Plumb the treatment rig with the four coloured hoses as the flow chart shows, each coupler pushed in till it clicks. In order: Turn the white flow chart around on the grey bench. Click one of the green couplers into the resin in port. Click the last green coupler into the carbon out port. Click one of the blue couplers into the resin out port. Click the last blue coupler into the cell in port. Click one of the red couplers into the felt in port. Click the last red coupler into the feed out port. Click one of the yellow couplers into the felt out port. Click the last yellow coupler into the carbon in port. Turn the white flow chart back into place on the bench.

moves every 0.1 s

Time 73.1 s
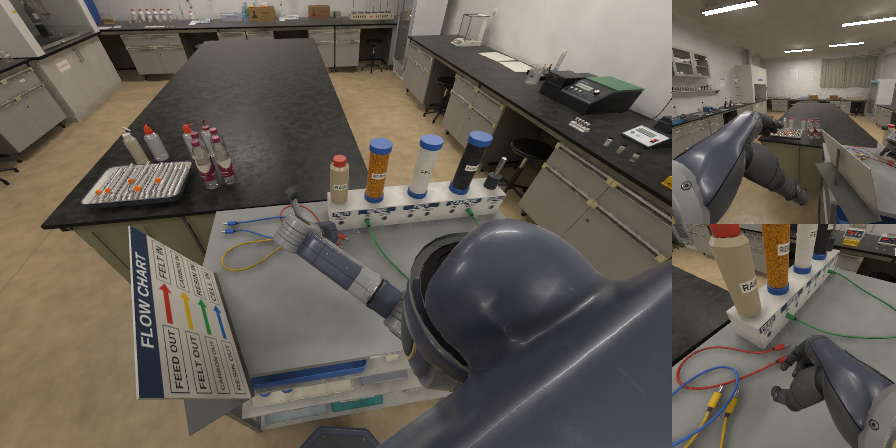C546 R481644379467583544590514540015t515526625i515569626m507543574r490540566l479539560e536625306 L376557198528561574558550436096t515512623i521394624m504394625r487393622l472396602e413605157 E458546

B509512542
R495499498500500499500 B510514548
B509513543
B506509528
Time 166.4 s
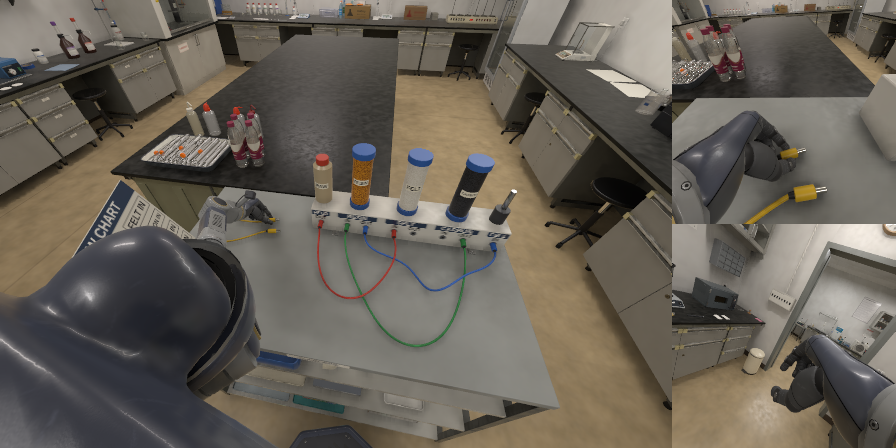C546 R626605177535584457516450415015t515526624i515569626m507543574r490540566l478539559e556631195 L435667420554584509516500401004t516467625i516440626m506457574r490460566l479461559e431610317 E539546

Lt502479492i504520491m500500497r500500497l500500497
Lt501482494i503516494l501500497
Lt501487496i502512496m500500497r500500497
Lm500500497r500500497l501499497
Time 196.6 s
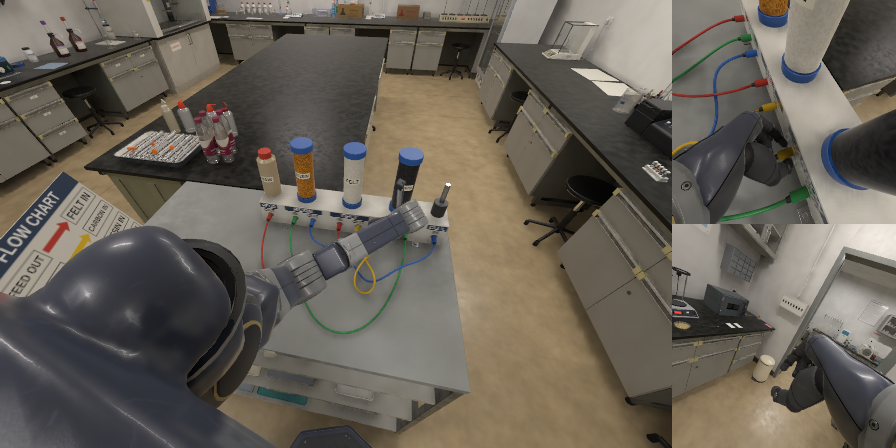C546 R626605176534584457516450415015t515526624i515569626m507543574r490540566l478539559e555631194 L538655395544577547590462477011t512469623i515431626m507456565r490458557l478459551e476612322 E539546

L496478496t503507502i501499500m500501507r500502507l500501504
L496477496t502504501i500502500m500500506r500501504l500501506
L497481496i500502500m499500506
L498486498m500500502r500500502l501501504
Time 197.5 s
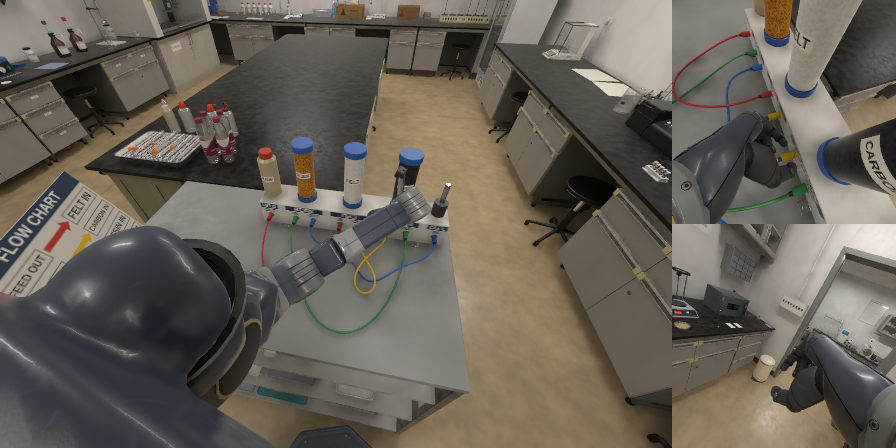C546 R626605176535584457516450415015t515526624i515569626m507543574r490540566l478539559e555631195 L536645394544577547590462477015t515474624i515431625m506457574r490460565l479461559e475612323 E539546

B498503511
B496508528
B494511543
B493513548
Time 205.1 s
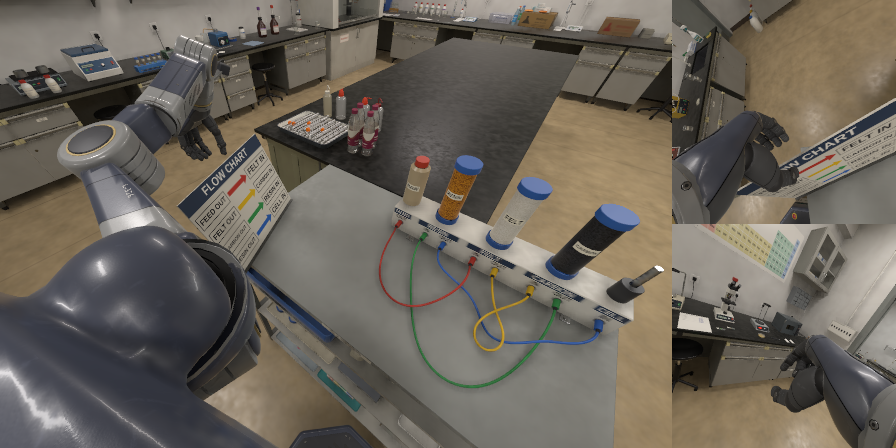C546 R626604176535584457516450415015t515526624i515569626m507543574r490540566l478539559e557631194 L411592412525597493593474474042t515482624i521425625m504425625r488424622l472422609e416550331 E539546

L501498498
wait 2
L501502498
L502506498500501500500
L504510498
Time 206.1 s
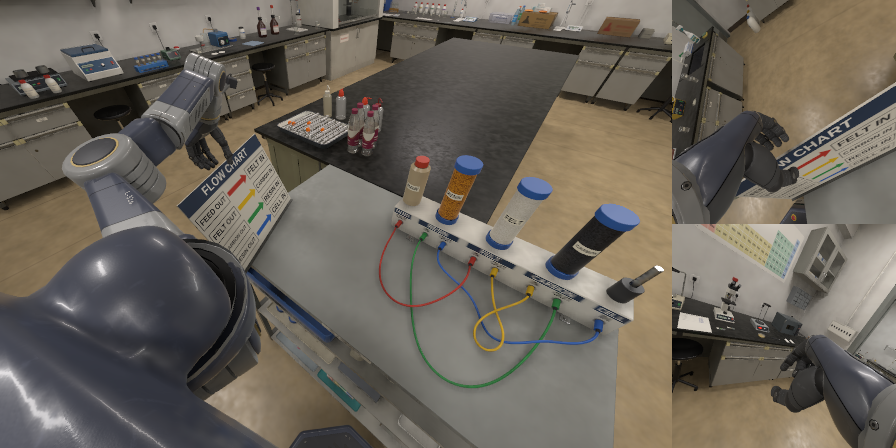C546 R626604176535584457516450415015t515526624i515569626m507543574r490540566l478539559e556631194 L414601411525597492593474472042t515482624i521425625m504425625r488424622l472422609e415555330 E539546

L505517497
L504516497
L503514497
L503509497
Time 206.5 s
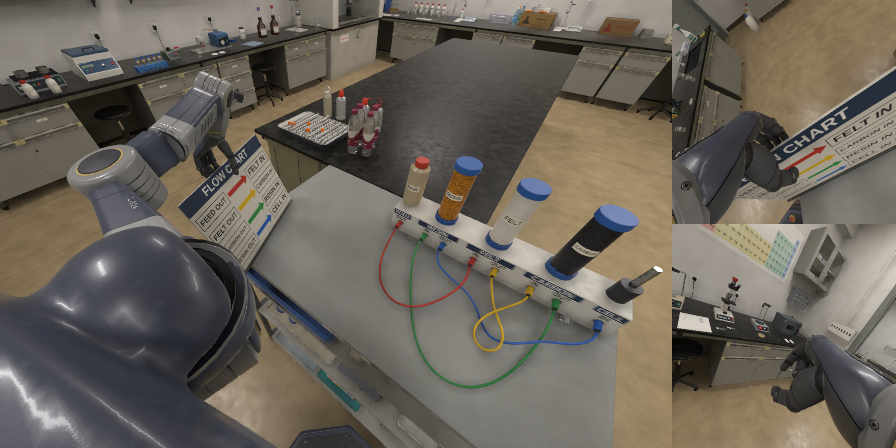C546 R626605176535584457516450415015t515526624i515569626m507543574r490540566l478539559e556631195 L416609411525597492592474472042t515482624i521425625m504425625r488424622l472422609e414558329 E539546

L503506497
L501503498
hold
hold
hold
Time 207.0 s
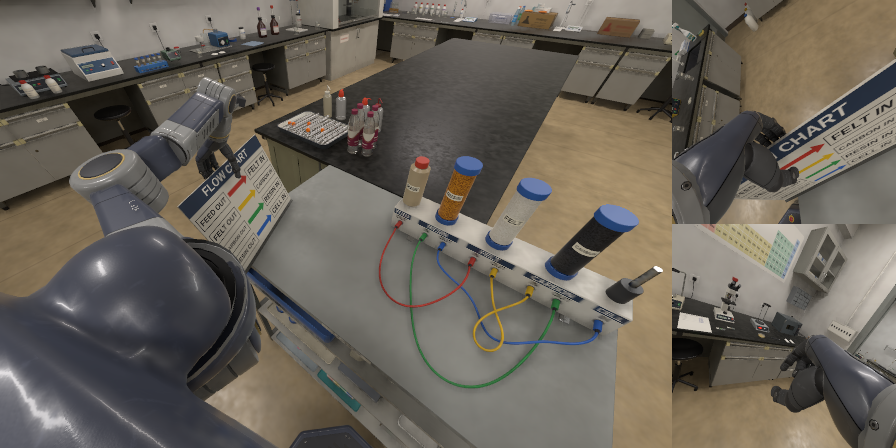C546 R626605176535584457516450415015t515526624i515569626m507543574r490540566l478539559e556631195 L417611411525597492592474472042t515482624i521425625m504425625r488424622l472422609e414560329 E539546

Lt500496500i500504500m500504500r500505500l500504500
hold
Lt500496500i500504500m500504500r500505500l500504500
Lt500496500i500504500m500504500r500505500l500504500
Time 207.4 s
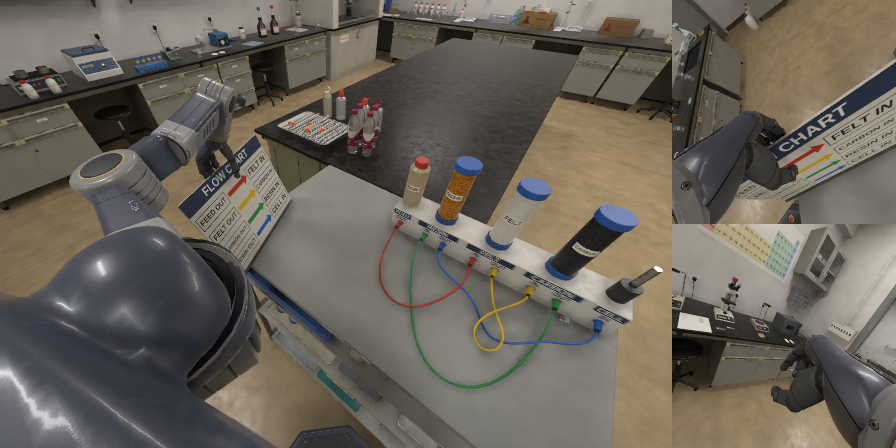C546 R626605176535584457516450415015t515526624i515569626m507543574r490540566l478539559e556631195 L417611411525597492592474472034t515478624i521429625m504429625r488429622l472426609e414560329 E539546

Li500504500m500504500r500505500l500505500
Lt500497500i500504500m500504500r500505500l500505500
Lt500497500i500504500m500504500r500505500l500505500
Lt500496500i500504500m500504500r500505500l501506500
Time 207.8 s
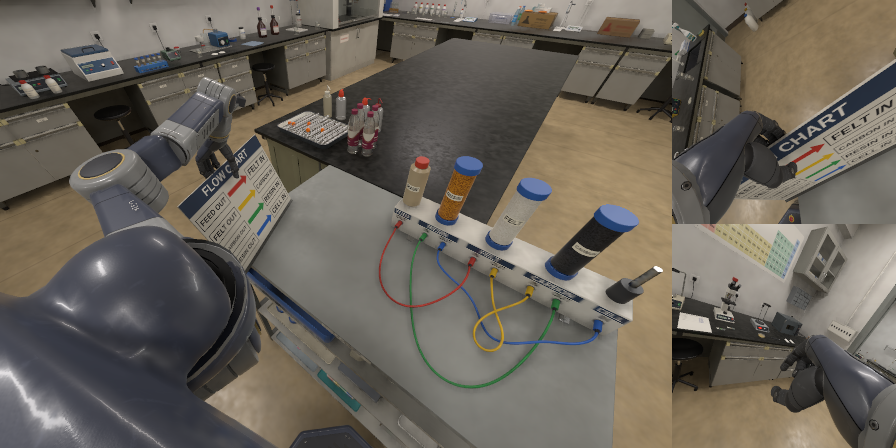C546 R626605176535584457516450415015t515526624i515569626m507543574r490540566l478539559e556631195 L417611411525597492592474472025t515474624i521434625m504434625r488436622l472432610e414560329 E539546

Li500504500m500504500r500505500l501506500
Lt500496500i500504500m500504500r500505500l500506500
Lt500496500i500504500m500504500r500505500l500506500
Lt500496500i500499500m500504500r500505500l500506500
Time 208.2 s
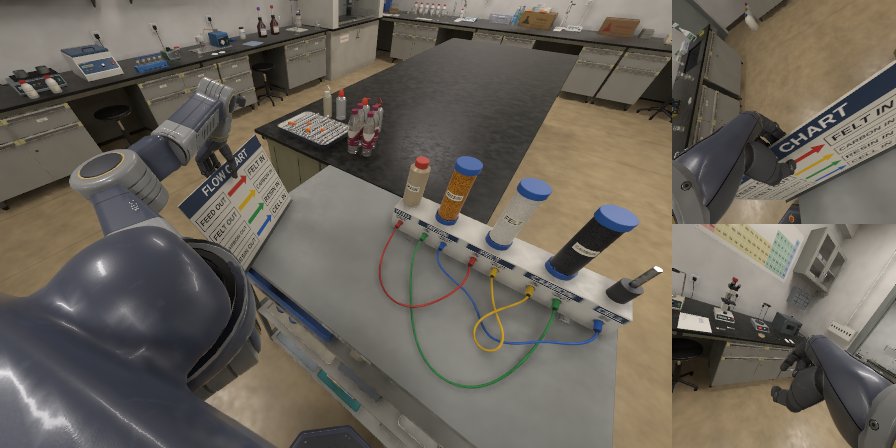C546 R626605176535584457516450415015t515526624i515569626m507543574r490540566l478539559e556631194 L416611411525597492592474472017t516470624i521437626m504439625r488442622l472440610e414560329 E539546

Lt499496500m500502500r500505500l500506500
Lt499496500m500499500r500505500l500506500
Lt500496500r500500499
Lt500496500l500500499
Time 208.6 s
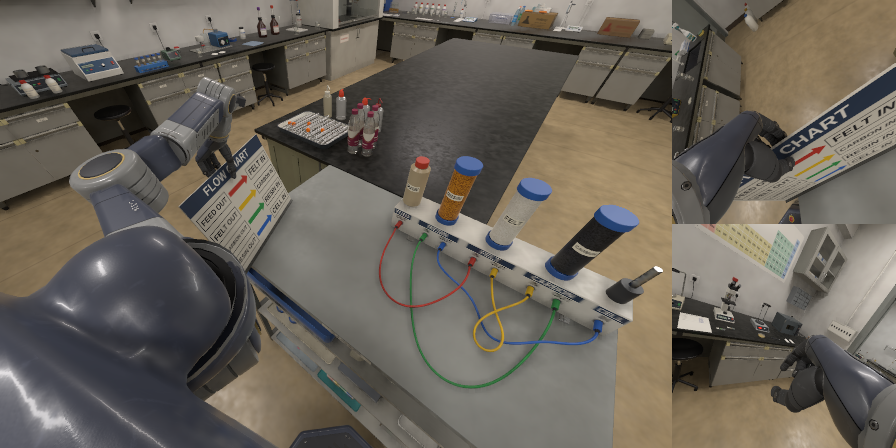C546 R626605176535584457516450415015t515526624i515569626m507543574r490540566l478539559e556631194 L417611411525597492592474472013t515465624i521436625m504439625r487445622l472446610e414560329 E539546

Lt500496500r500498500
Lt500496500
Lt500496500l501501500
Lt500496500l501501500
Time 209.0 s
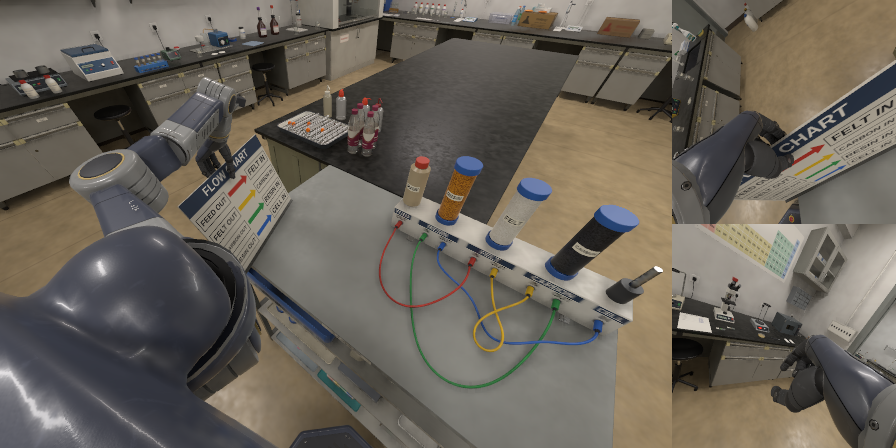C546 R626605176535584457516450415015t515526624i515569626m507543574r490540566l478539559e556631194 L417611411525597492592474472009t515461624i521435625m504438625r487443622l472443609e414560329 E539546

Lt500496500
Lt501491497i500505499m500503499r500499499l501497500
Lt502481491i499511497m500506498
Lt503473486i499515495m500508497r500501499
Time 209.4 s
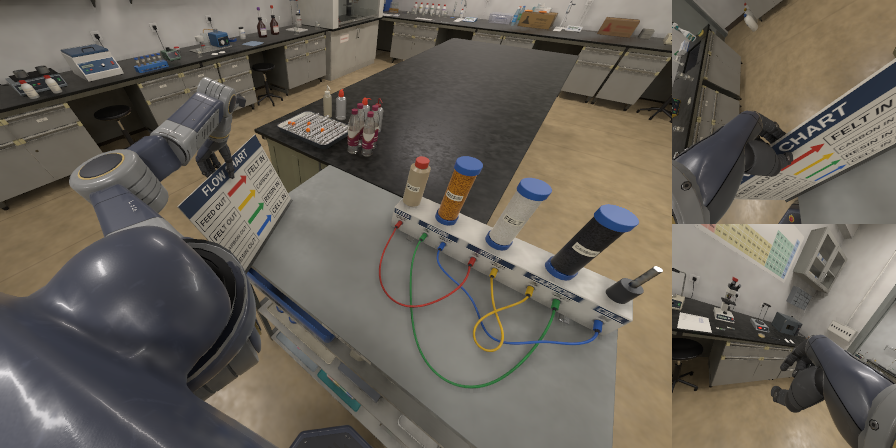C546 R626605176535584457516450415015t515526624i515569626m507543574r490540566l478539559e556631195 L417611411525596492592474472004t515457623i521437625m504439625r487441621l473440610e414560329 E539546

Lt503478489i499512496m500507497r501504498
Lt502484493i500511497m500505498r501504499l500502499
hold
Lt501484493
Lt501482492i499511496l499500500
L501498498t502478489i499513495m501504498r500504498l500500501
L503496498
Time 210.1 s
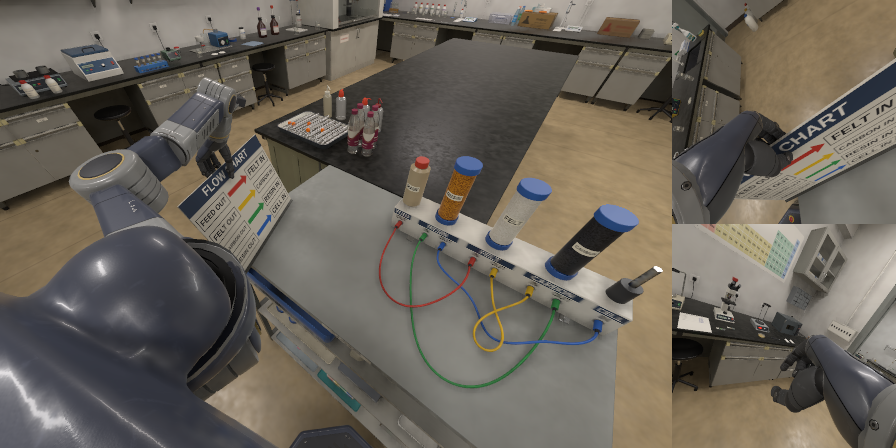C546 R626605177535584457516450415015t515526624i515569626m507543574r490540566l478539559e556631195 L417611410525597492592474472002t516457623i521438625m504442624r488442621l472441609e414560329 E539546

L505495497t502476488i499514495l501502500
L506493497t502476488i499515495m500505498
L506491496l500501499
L508489495
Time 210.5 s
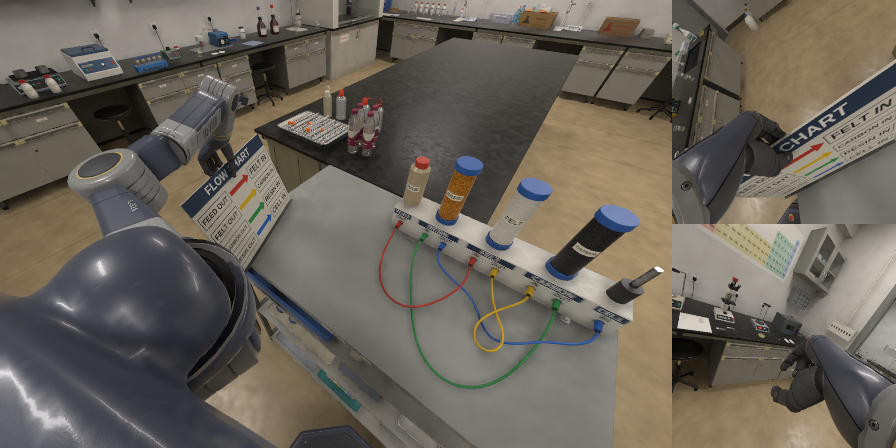C546 R626605176535584457516450415015t515526624i515569626m507543574r490540566l478539559e556631194 L419610410525597492592474472002t516457623i521438625m504442624r487442621l473442610e414559329 E539546

L509487495
L509483495
L509481495
L509480495
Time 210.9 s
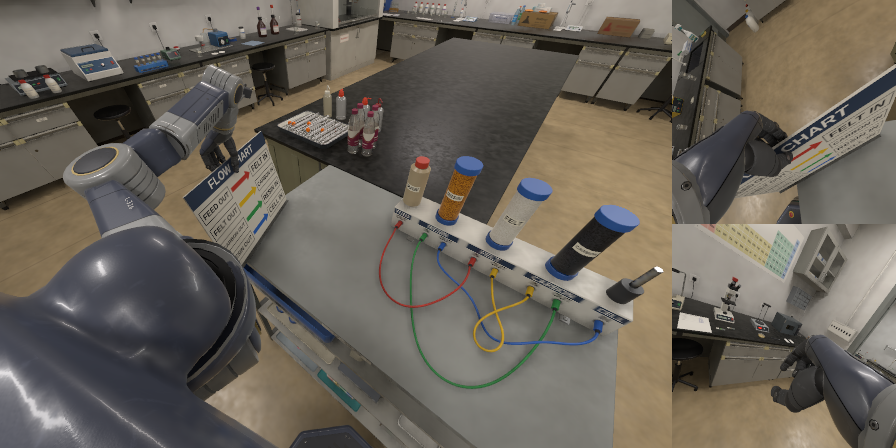C546 R626605176535584457516450415015t515526624i515569626m507543574r490540566l478539559e556631194 L423604408525597492593474472002t516456623i521437625m504442624r487443621l473442609e414557329 E539546

L508478496500501500500
L508477496i499517494r500502499e503488501
L508478495500502499500e501487499
L508479494500504500500
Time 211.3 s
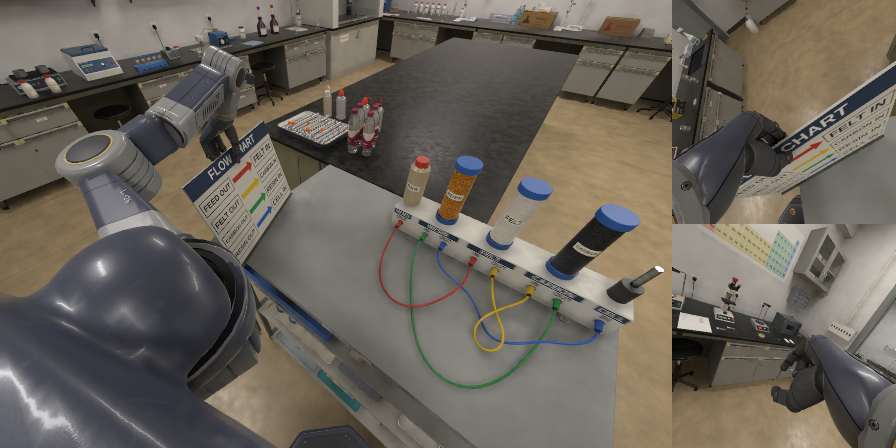C546 R626605176535584457516450415015t515526624i515569626m507543574r490540566l478539559e556631194 L427595407525597492592474470002t516456623i521437625m504442624r487443621l473442609e414552329 E539546

L509481493500506500500
L511485492500508500500
L513487492500510500500
L515490492500513499500
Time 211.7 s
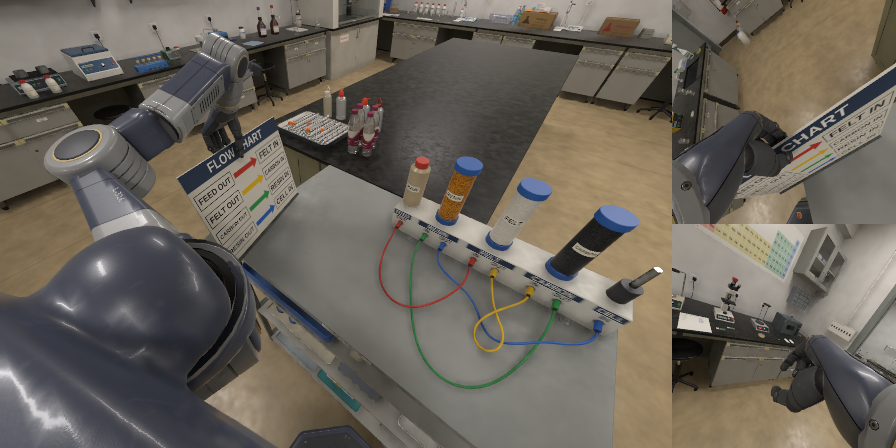C546 R626605176535584457516450415015t515526624i515569626m507543574r490540566l478539559e556631194 L431590405523597489588474459002t516456623i521437625m504442624r487443621l473442609e413550328 E539546

L515493491500515499500
L515496491500515500500t501477489
L515497491500516500500e495498494
L514497491500517499500
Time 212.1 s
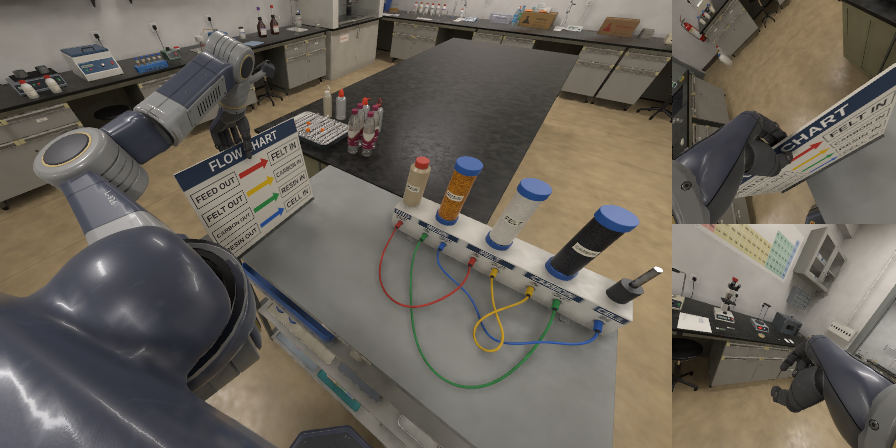C546 R626605176535584457516450415015t515526624i515569626m507543574r490540566l478539559e556631194 L438588402520597484576474440002t516456623i521437625m504442624r487443621l473442609e411550326 E539546

L513496492500517499500
L513496492500517500500
L513497492500517500500
L513498492500517500500
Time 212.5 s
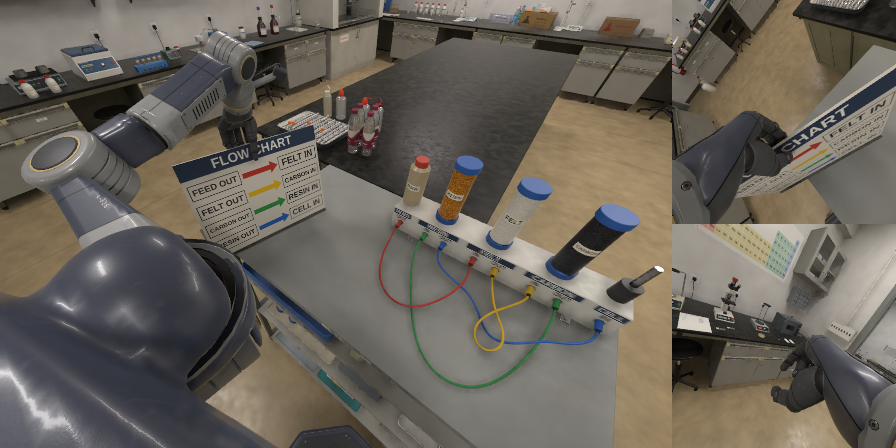C546 R626604176535584457516450415015t515526624i515569626m507543574r490540566l478539559e556631194 L443588399515597479557474422002t516456623i521437625m504442624r487443621l473442609e409551324 E539546

L512498492500517499500
L512497493500517499500e497502497
L512497492500517500500e498501498
L512497492500517500500e499501499
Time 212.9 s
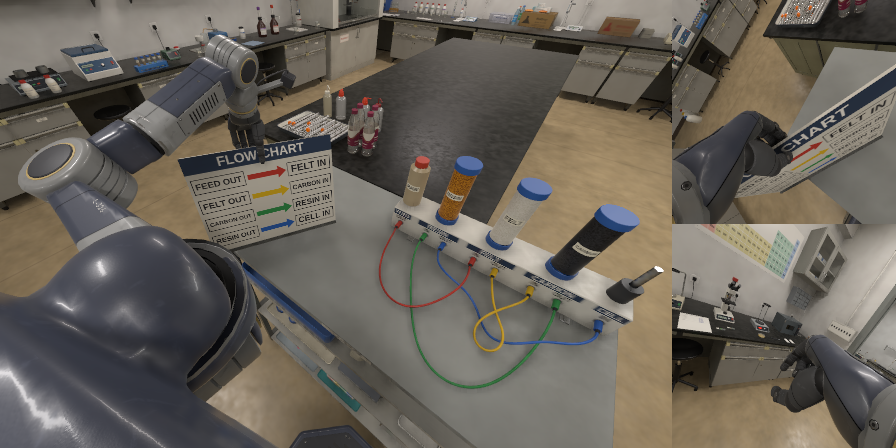C546 R626605176535584457516450415015t515526624i515569626m507543574r490540566l478539559e556631194 L449588396509597476534474410002t516456623i521437625m504442624r487443621l473442609e408552323 E539546

L512498493500517500500e499503499
L512497493500517500500e499503499
L512497492500517500500t500477489i499518493r501502500e499503499
L512498492500517500500e499503499
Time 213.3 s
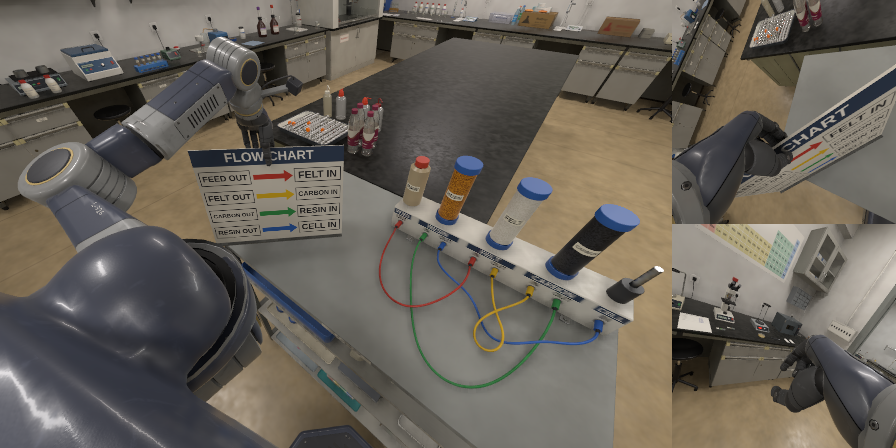C546 R626604176535584457516450415015t515526624i515569626m507543574r490540566l478539559e556631194 L454588393502597474509474404002t515456623i521437625m504442624r487442621l473442609e407554322 E539546

L512498492500517499500e499504499
L512498492500517499500e500503500
L512499492500517500500
L513499492500517500500r500504499
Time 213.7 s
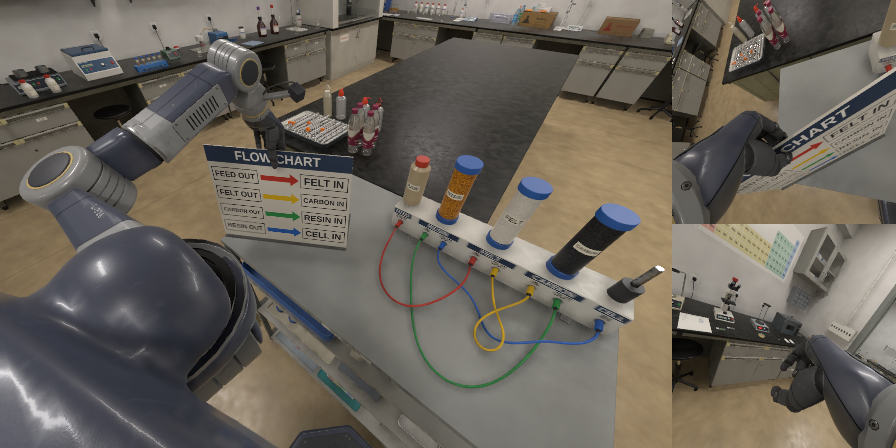C546 R626604176535584457516450415015t515526624i515569626m507543574r490540566l478539559e557631194 L458588391497597474487474404002t515457623i521437625m504442624r488442622l473442609e407555322 E539546

L513499492500517500500
L513499492500517500500
L514500491500517500500
L514501490500516500500
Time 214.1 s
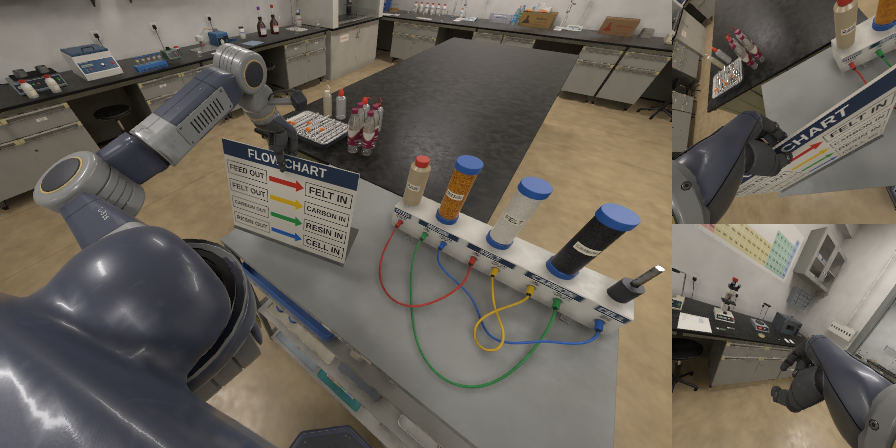C546 R626604176535584457516450415015t515526624i515569626m507543574r490540566l478539559e557631194 L463589388490597476462474411002t515457623i521438625m504442624r488443622l473442609e408558323 E539546

L515502490500516500500e503503503
L515502491500516500500e504503504
L515503490500515500500e504503504
L514504490500514500500
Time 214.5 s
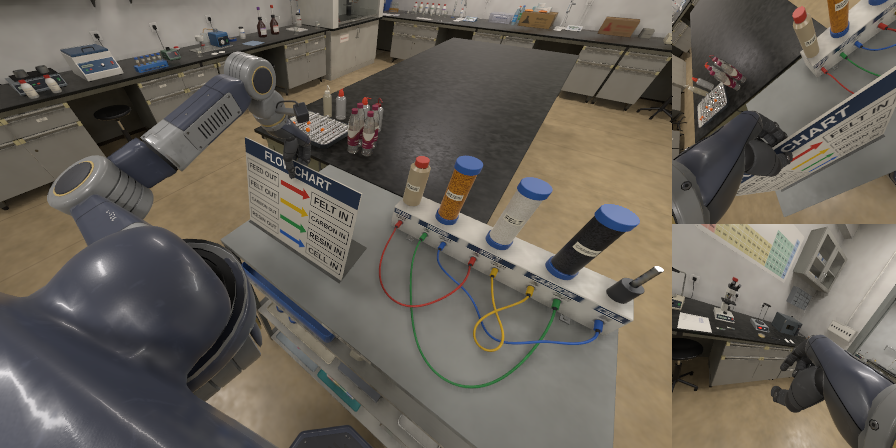C546 R626604176535584457516450415015t515526624i515569626m507543574r490540566l478539559e556631194 L470592385483597480439474425002t515457623i521438625m504442624r487443622l473442609e409560325 E539546

L512503492500512500500
L511502492500510500500
L509502493500508500500
L507501494500506500500
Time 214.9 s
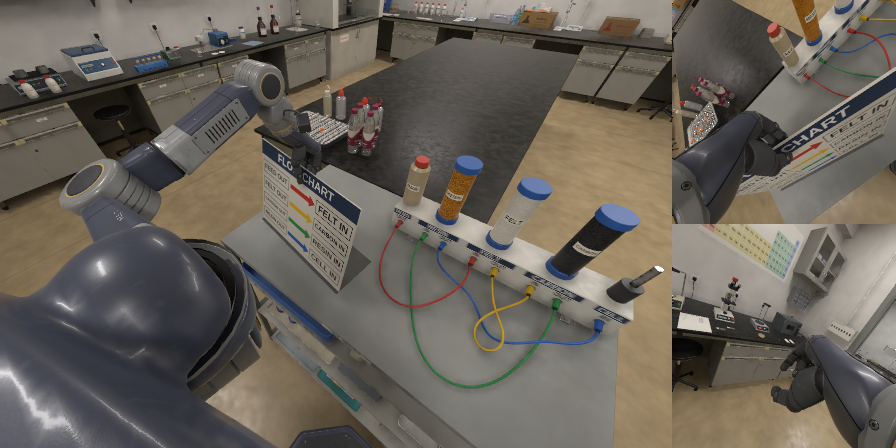C546 R626604176535584457516450415015t515526624i515569626m507543574r490540566l478539559e556631194 L475595382480597483428474436002t515457623i521438625m504442624r487443622l473442609e410562326 E539546

L505499496500504500500
L502498497
hold
hold
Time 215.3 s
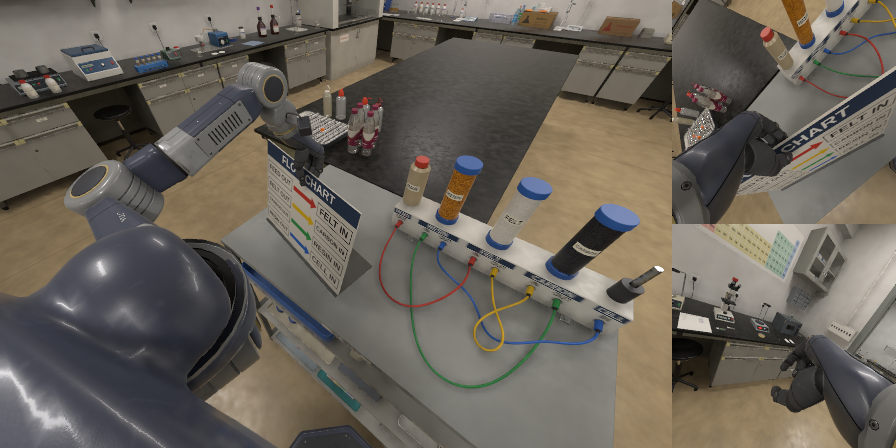C546 R626604176535584457516450415015t515526624i515569626m507543574r490540566l478539559e556631194 L476595381480597484425474439002t515457623i521438625m504442624r487443622l473442609e411563326 E539546

hold
L500500499
L500503499
L500508499
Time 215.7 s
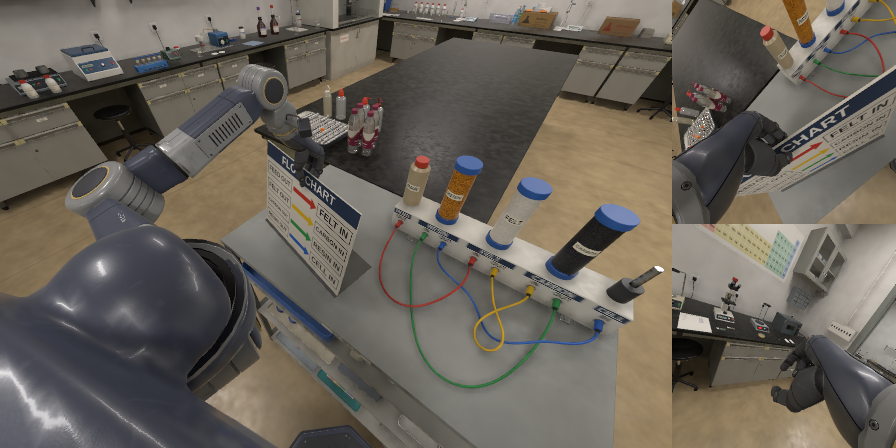C546 R626604176535584457516450415015t515526624i515569626m507543574r490540566l478539559e556631194 L476597382480597484425474439002t515457623i521438625m504442624r487443622l473442609e411564326 E539546

L500511499500499500500
L501512499e500506499
L501512499e500506499
L500510499e500506499
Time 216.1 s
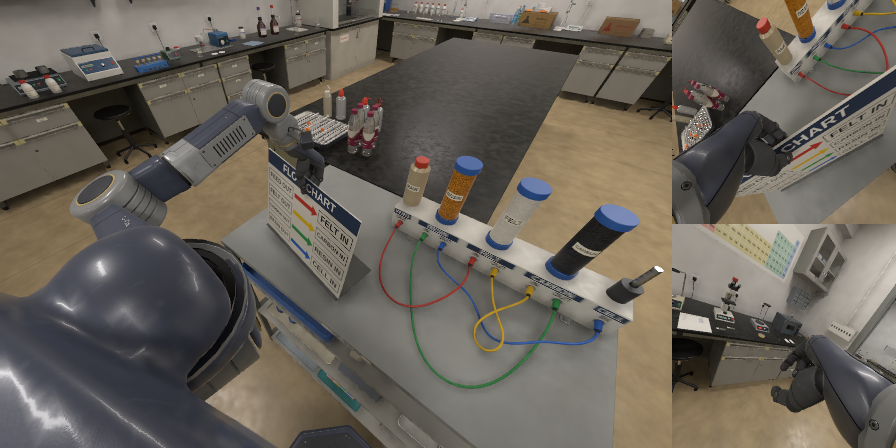C546 R626605176535584457516450415015t515526624i515569626m507543574r490540566l478539559e556631194 L476603382480597483426474438002t515457623i521438625m504442624r487443622l473442609e411567326 E539546

L501508499e501505500
L503506500e503503502
L505504502e504500504
L507503504
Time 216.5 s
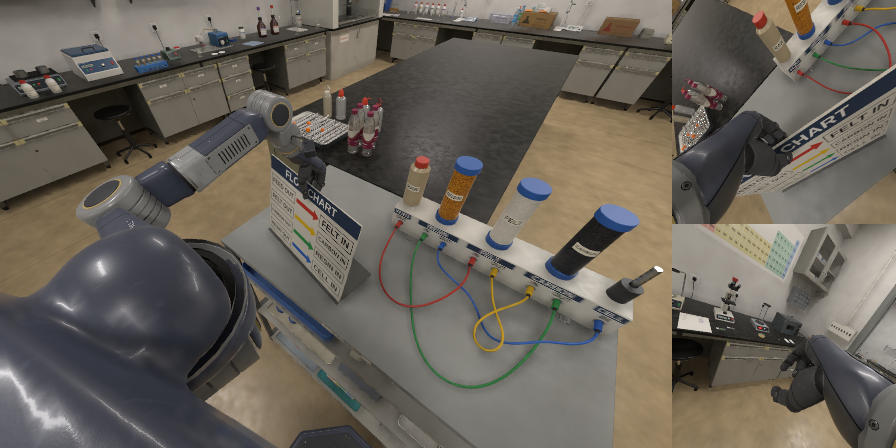C546 R626605176535584457516450415015t515526624i515569626m507543574r490540566l478539559e556631194 L477607383480597483426474438002t515457623i521438625m504442624r487443622l473442609e412569326 E539546

L509502505
L510502505
L509502506
L508502505
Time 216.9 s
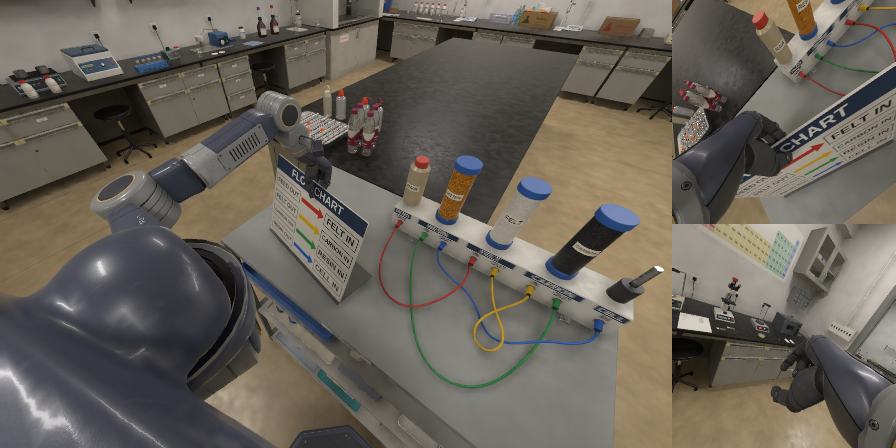C546 R626604176535584457516450415015t515526624i515569626m507543574r490540566l478539559e556631194 L481609386480597483426474438002t515457623i521438625m504442624r487442622l473442609e415569329 E539546

L507502504
L505502503
L503501501t501478490i499518493m501504499r500505498l500501500
L502500500
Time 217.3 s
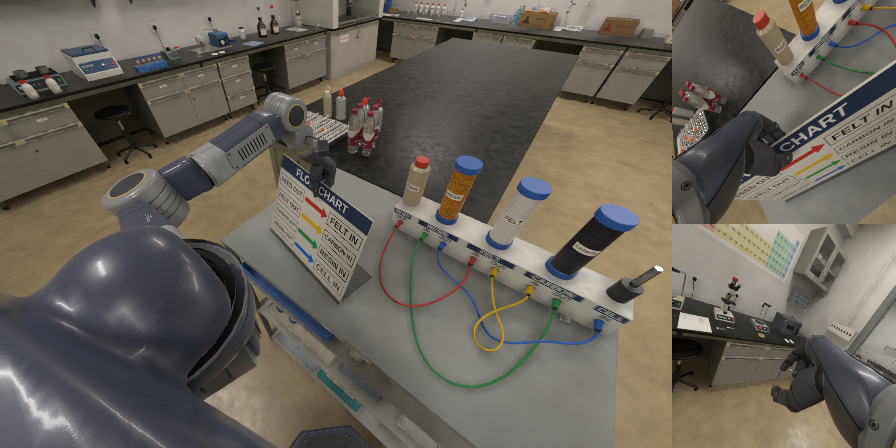C546 R626604176535584457516450415015t515526624i515569626m507543574r490540566l478539559e556631194 L483610389480597483426474438001t515457623i521438625m504442624r487443622l473441609e417570331 E539546

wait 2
Lt501482492i499512495m500502499r501503499l500501500
Lt500494498i500504499m500501500r500501500
Lt500501500i500499500m500499500r500499500l500499500
L500499499t500502500i500497500m500497500r500498500l500497500
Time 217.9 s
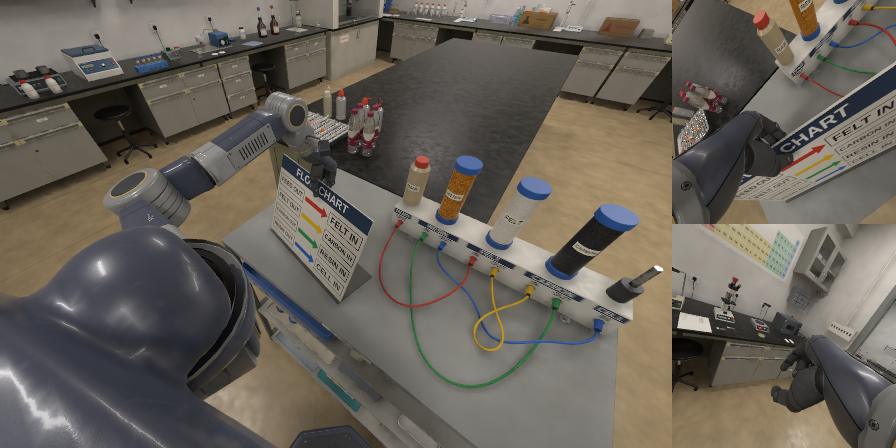C546 R626605177535584457516450415015t515526624i515569626m507543574r490540566l478539559e556631195 L484610389480597483426474438004t515460624i522438625m504442625r487443622l473442609e418570332 E539546

L501498499t500502500i500496500m500496500r500496500l500495500
Lt500503499i500495500m500495500r500495500l500495500
L500498498t500516499i500488500m500488500r500488500l499488500
L499497498t500528499i500481501m500481501r500481500l500485501
